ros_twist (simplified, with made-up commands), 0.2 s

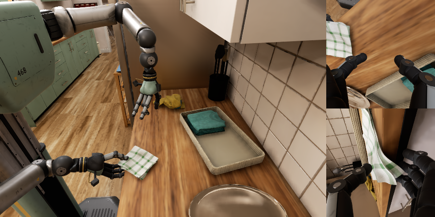R 341 -16 916, 92 25 -29, -29 -7 -96, 46, tips 0 -24 145, 23 46 146, 0 39 147, -23 29 147. L 471 165 1069, -2 -11 -99, 59 80 -10, 48, tips 0 34 145, 23 -101 130, 0 -32 147, -23 -101 131. Base. Camera 524 -529 1524, 0 84 -55, 100 -3 -4

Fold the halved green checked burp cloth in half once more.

right_twist: {linear: {x: -0.014, y: -0.001, z: 0.021}, angular: {x: 0.00, y: 0.00, z: 0.00}}
right_gripper: {position: 0.040}
right_thumb: {thumb_x: 0.000, thumb_y: 0.016, thumb_z: -0.005}
right_index: {index_x: 0.000, index_y: -0.024, index_z: 0.001}
right_middle: {middle_x: 0.000, middle_y: -0.024, middle_z: -0.002}
right_ring: {ring_x: 0.000, ring_y: -0.031, ring_z: -0.007}
left_twist: {linear: {x: -0.001, y: 0.001, z: 0.000}, angular: {x: 0.00, y: 0.00, z: 0.00}}
left_gripper: {position: 0.048}
left_thumb: {thumb_x: 0.000, thumb_y: 0.000, thumb_z: 0.000}
left_index: {index_x: 0.000, index_y: 0.000, index_z: 0.000}
left_middle: {middle_x: 0.000, middle_y: 0.000, middle_z: 0.000}
left_ring: {ring_x: 0.000, ring_y: 0.000, ring_z: 0.000}
cmd_vel: {linear: {x: 0.000, y: 0.000}, angular: {z: 0.00}}
